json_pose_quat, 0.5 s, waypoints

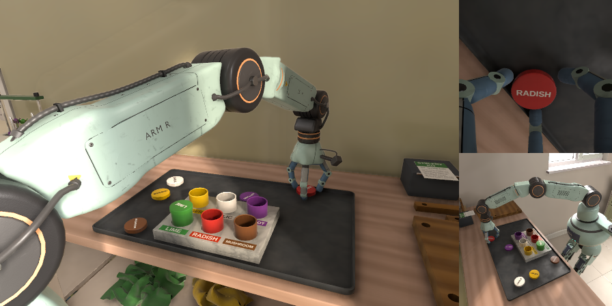R 645 -200 862, 0 0 -100, -50 87 0, 62, tips 0 -39 147, 34 19 147, -34 20 147. Base. Camera -128 -295 1267, 86 37 -35, 38 -92 -5
{"arm": {"position": [0.645, -0.200, 0.862], "rotation": [0.001, -0.259, 0.966, -0.001], "gripper": 0.062, "thumb": [0.000, -0.039, 0.147], "index": [0.034, 0.019, 0.147], "middle": [-0.034, 0.020, 0.147]}, "base": [0.000, 0.000, 0.000]}

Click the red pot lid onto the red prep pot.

{"arm": {"position": [0.648, -0.201, 0.863], "rotation": [0.001, -0.258, 0.966, -0.001], "gripper": 0.037, "thumb": [0.000, -0.031, 0.147], "index": [0.025, 0.014, 0.146], "middle": [-0.025, 0.014, 0.146]}}
